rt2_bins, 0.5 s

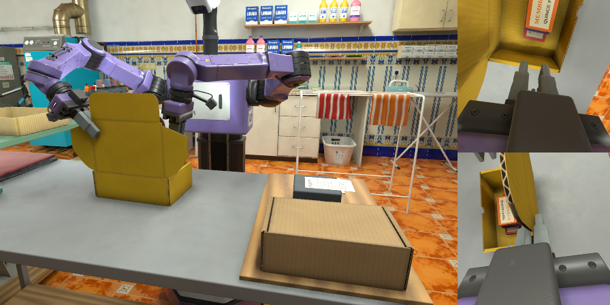R 590 -168 999, 2 71 -70, 100 -3 0, 7. L 509 26 956, 0 -18 -98, -100 3 0, 19. Base. Camera 1299 374 1166, -94 -22 -27, -23 97 0

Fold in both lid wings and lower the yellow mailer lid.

0 128 128 128 128 128 128 254 165 196 151 74 131 128 254 128 128 128
